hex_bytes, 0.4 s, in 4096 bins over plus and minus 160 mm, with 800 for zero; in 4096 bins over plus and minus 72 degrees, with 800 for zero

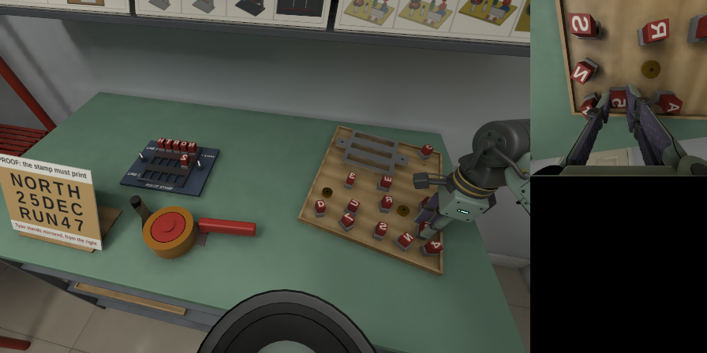R 363 486 271, 0 100 0, 39 0 92, 22. Base. Head 12 49. Camera 1334, 0 76 65, 100 0 0

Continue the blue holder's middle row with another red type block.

801800774800800800DF4800800800800800
